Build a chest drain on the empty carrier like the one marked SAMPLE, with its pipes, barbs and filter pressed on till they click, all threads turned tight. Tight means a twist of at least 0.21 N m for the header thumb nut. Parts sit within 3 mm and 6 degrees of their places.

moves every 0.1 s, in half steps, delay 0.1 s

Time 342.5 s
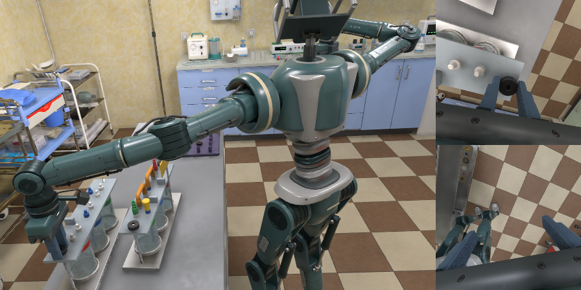C528 R614606605499600500583501555110e679567570 L398649391501600499496499400028e470584411

L496500504500610500500
L496500504500610502500e502510496
L496500504500610502500
L496500504500608502500
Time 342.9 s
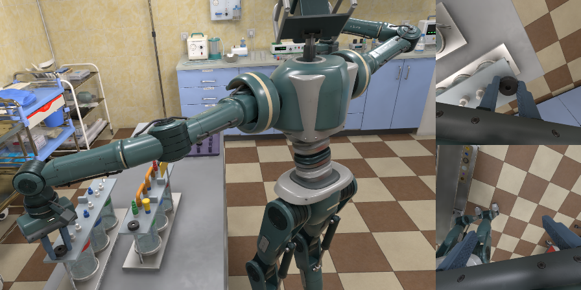C528 R614606605499600500583501555110e679567570 L398649391500600499424499435028e470585411

L496500504500610500500
L496500504500610500500
L498500506500610502500
L498500506500610500500e500506498
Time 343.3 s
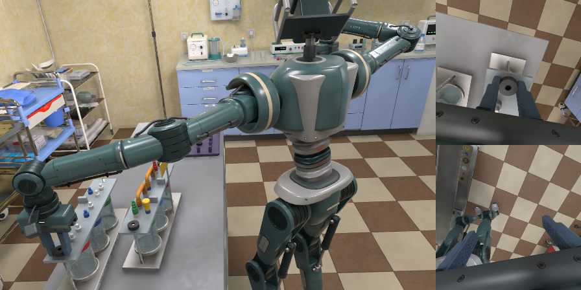C528 R614606605499600500583501555110e679567570 L398649391500600498401500512028e470586411

L498500506500608500500
L498500506502608500500
L498500504502602500500
L498500504500564500500
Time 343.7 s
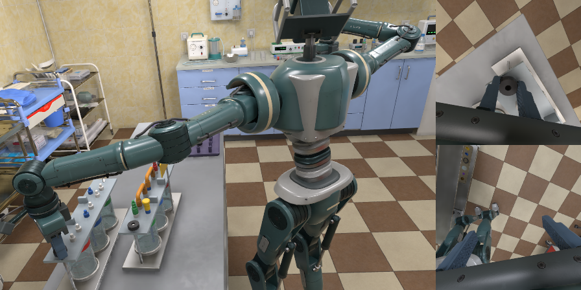C528 R614606605499600500583501555110e679567570 L398649391500600499440501580028e470586410

L500500504500524500500
hold
hold
L500500504502454500510e500510498
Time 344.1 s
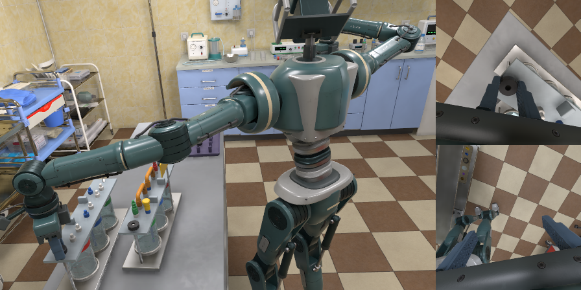C528 R614606605499600500583501555110e679567570 L398649391500600499457501590028e470586410

L500500504502408500509
L498500504500390500500
L500500500500390500500
L500500500502390500500
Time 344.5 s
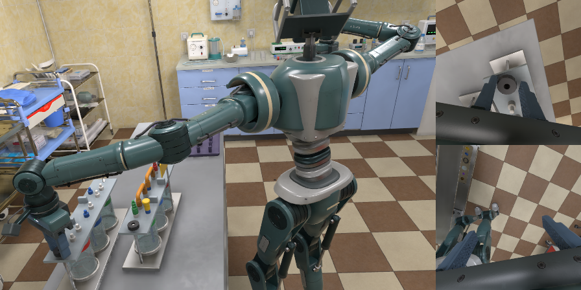C528 R614606605499600500583501555110e679567570 L397649392500600499411501546037e470587410

L500500498500392500500e502502500
L500500500500392500500
L500500500502390500500
L500500498500390500500
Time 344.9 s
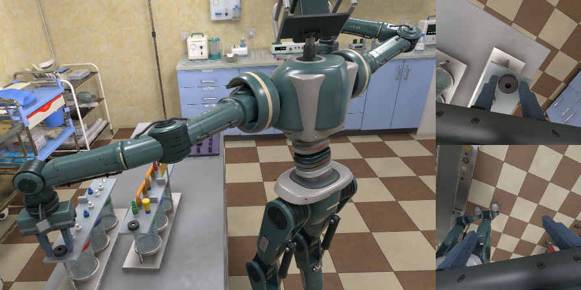C528 R614606605499600500583501555110e679567570 L398649391500600499410500456037e470586411

L500500500500392500500
L500500502500392500500e500498500
L500500500500390500500
L500500500500390500500
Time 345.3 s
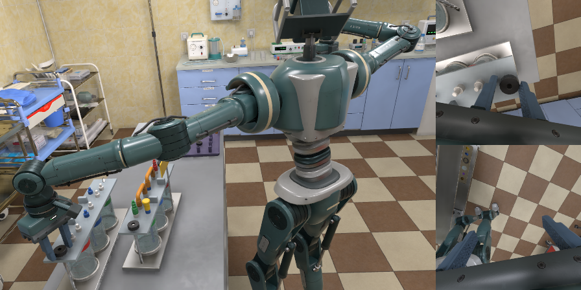C528 R614606605499600500583501555110e679567570 L398649392500600499461499408037e469585411

L500500500500392500500
L500500500500392500500e502500500
L500500500500392500500
L500500498500392500500
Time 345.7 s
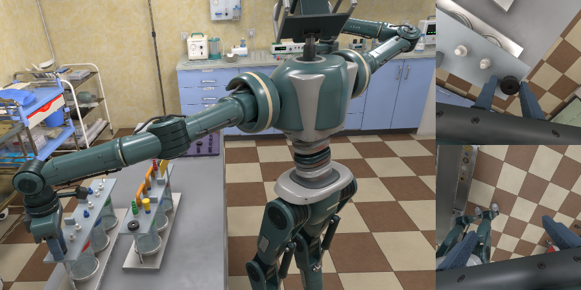C528 R614606605499600500583501555110e679567570 L398649392500600499541499409037e469584411

L500500500500390500500
L500500502500390500500e504500500
L500500500500390500500
L500500498502392500500
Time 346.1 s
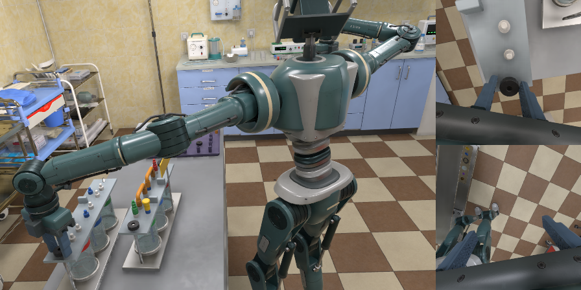C528 R614606605499600500583501555110e679567570 L398649392500600499595499469037e469583411

L500500500500392500500
L500500500500390500500
L500500500500392500500
L500500500500392500500e502500500
